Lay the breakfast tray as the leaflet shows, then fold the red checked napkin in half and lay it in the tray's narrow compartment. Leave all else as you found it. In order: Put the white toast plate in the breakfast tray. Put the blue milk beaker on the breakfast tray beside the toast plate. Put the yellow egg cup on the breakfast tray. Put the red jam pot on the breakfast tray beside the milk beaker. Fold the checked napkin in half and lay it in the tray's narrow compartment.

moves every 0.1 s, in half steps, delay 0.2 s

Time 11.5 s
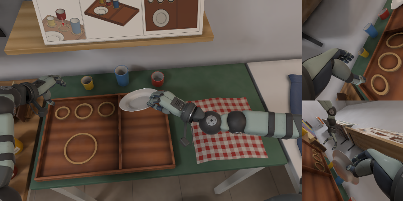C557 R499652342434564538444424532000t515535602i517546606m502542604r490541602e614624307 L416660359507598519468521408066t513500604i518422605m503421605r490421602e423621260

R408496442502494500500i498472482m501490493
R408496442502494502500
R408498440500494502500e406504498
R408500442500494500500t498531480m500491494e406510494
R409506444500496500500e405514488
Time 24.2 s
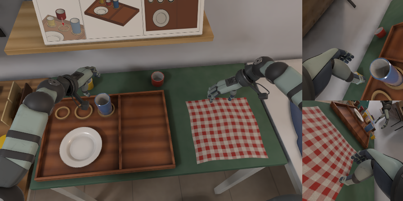C557 R571677365500600500400500496064t512501604i518577605m503577605r490578602e618617302 L447656367509596525466527410065t513498605i517421606m503421605r489421603e425618262

L451542567492496501500t500500499i500501500m500501500
L460536552494496501500t500494500i500503500m500502500
L474526535t500506499i500497499m500498500
L484516518
L493508505
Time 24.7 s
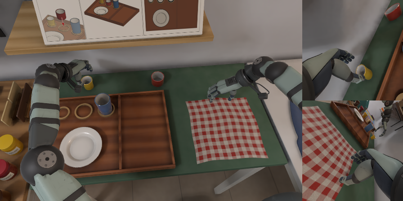C557 R571677366500600500400500496064t512501604i518577605m503577605r490578602e618616302 L435668385507598517467518407058t513494605i518425606m503423605r490422602e439623284

L500504498
hold
hold
hold
L501512494m500501500
L501526494t500498500i500502500m500502500r500501500
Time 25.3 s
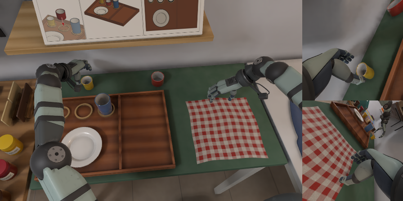C557 R571677365500600500400500496064t512501604i518577605m503577605r490578602e618616302 L433670387506598518468519407065t512499604i518422605m503422605r490422602e442627287

L501534494t500495500i500506500m500505500r500504500
L502532496t500495500m500505500
L502528496t500495500i500506500m500505500r500504500
L502524496t500495500i500505500m500505500r500504500
L500516496t500495500i500505500m500501500r500504500
